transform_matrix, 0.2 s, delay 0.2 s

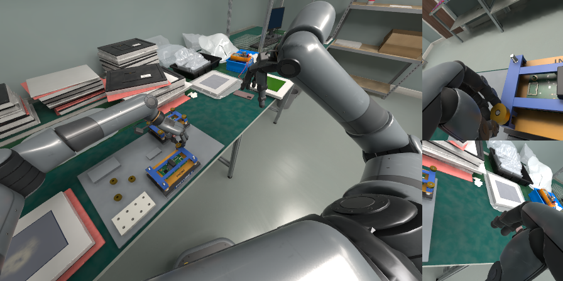R 507 -292 332, 0 0 -100, 100 0 0, 96, tips 17 -13 122, 29 106 123, 6 107 125, -18 107 121. L 573 0 93, 1 -1 -100, 31 95 -1, 9, tips 9 -36 122, 25 -67 125, 6 -55 121, -14 -43 56. Base. Camera 127 -24 596, 63 -19 -76, -29 -96 0
right matrix: 0.000 1.000 -0.003 0.507 1.000 0.000 0.001 -0.292 0.001 -0.003 -1.000 0.332; gripper: 0.096; thumb: 0.017 -0.013 0.122; index: 0.029 0.106 0.123; middle: 0.006 0.107 0.125; ring: -0.018 0.107 0.121
left matrix: -0.951 0.309 0.010 0.573 0.309 0.951 -0.011 0.000 -0.012 -0.007 -1.000 0.093; gripper: 0.009; thumb: 0.009 -0.036 0.122; index: 0.025 -0.067 0.125; middle: 0.006 -0.055 0.121; ring: -0.014 -0.043 0.056
base: 0.000 0.000 0.000

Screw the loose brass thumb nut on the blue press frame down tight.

right matrix: 0.000 1.000 0.000 0.505 1.000 0.000 0.000 -0.291 0.000 0.000 -1.000 0.334
left matrix: -0.999 -0.038 0.012 0.569 -0.038 0.999 0.008 0.004 -0.012 0.008 -1.000 0.099; gripper: 0.017; thumb: 0.010 -0.030 0.121; index: 0.025 -0.072 0.124; middle: 0.006 -0.062 0.122; ring: -0.013 -0.043 0.056
base: 0.000 0.000 0.002
